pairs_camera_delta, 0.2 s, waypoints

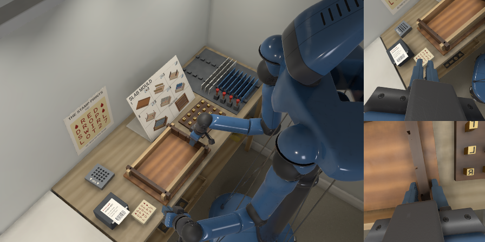R 65 109 1851, -20 50 84, 59 -63 51, 32. L -63 365 1412, -44 -14 89, 87 16 46, 10. Base. Camera 1580, 2 -62 -79

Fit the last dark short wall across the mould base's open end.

R: position x=+0 y=+0 z=-1 rotation rx=+0.1 ry=-0.1 rz=+0.0 grip=+2 | L: position x=+0 y=+0 z=+0 | base forward=+0 left=+0 turn_left=+0.0
